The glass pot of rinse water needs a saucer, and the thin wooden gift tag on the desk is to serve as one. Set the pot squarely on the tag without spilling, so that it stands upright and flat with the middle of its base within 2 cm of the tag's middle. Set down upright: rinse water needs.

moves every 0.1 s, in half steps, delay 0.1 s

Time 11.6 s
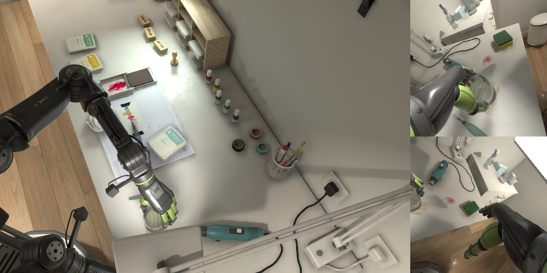C558 R460735287499600500594501467096t515488623i521606624m504606625r487607622l472604602e414666224 L482766338490598485418500557062t515487625i521409626m504410625r488415621l472414609e421713420

L498504499
L498502499
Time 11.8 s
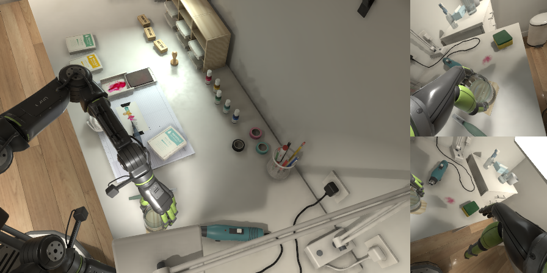C558 R460735287499600500594501467096t515488623i521606624m504606625r487607622l472604602e414666224 L482766338490598485418500557062t515487625i521409626m504410625r488415621l472414609e421713420

L498502499
L498502499
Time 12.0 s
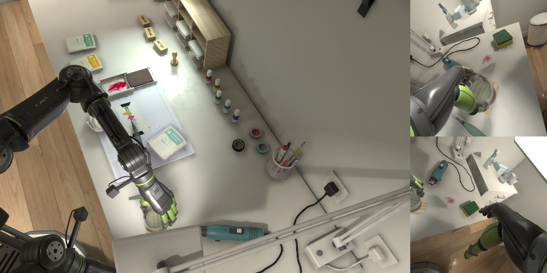C558 R460735287499600500594501467096t515488623i521606624m504606625r487607622l472604602e414666224 L482767338490598485418500557062t515487625i521409626m504410625r488415621l472414609e421713420

L498502499
L496502498
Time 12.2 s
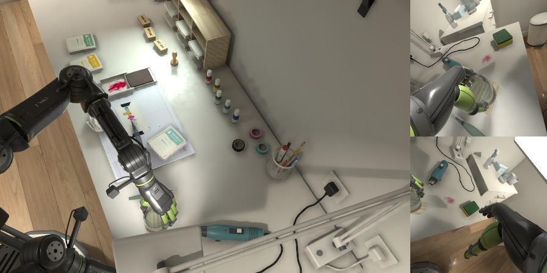C558 R460735287499600500594501467096t515488623i521606624m504606625r487607622l472604602e414666224 L482768338490598485418500557062t515487625i521409626m504410625r488415621l472414609e421713419

L496500498
L498502499
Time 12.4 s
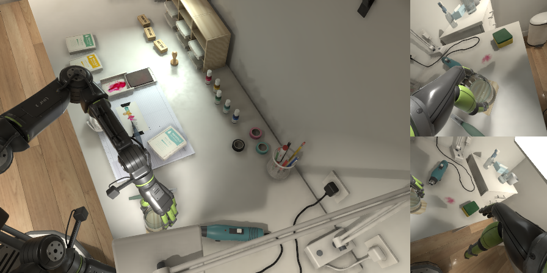C558 R460735287499600500594501467096t515488623i521606624m504606625r487607622l472604602e414666224 L482769338490598485418500557062t515487625i521409626m504410625r488415621l472414609e421714419

L498504499
L498496499
